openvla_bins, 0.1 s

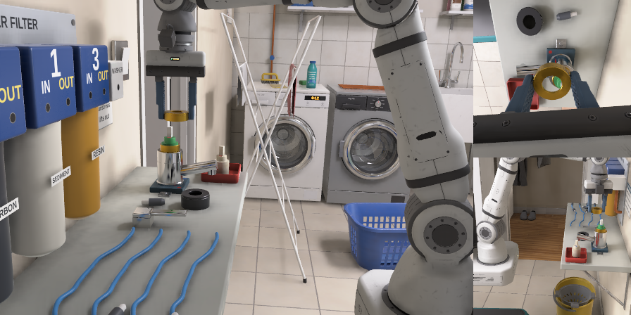R -120 -89 891, -3 97 25, -100 -2 -4, 48. Camera 311, 3 -97 -25

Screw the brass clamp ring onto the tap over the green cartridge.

124 130 137 129 112 124 88
